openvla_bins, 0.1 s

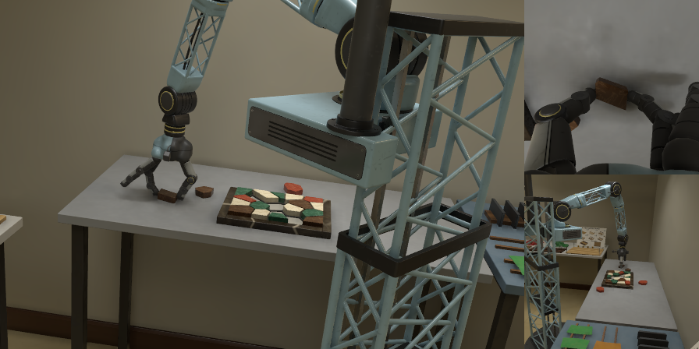R -278 47 1770, -15 93 34, -98 -17 4, 53, tips 0 -39 176, 30 124 157, 0 38 179, -30 122 159. Base. Camera 681, 11 -94 -33

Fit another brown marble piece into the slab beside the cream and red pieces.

128 127 128 128 128 128 63 128 130 127 128 126 130 128 125 127 128 125 131 128 128 128
